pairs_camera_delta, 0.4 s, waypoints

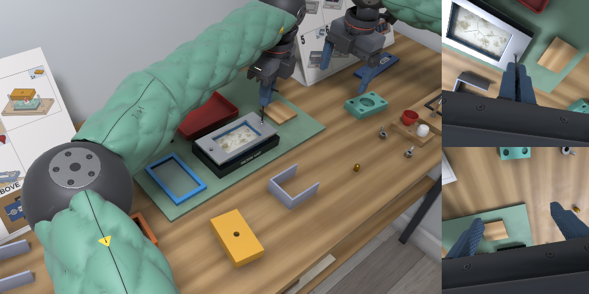R 281 -164 943, -6 71 70, 63 57 -52, 100. L 97 -105 894, -6 71 70, 58 -55 60, 4. Base. Camera 667, 6 -71 -70

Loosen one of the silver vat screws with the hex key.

R: position x=+0 y=+0 z=+0 | L: position x=+0 y=+2 z=+1 rotation rx=+0.7 ry=-9.2 rz=-9.0 grip=-4 | base forward=+0 left=+0 turn_left=+0.0
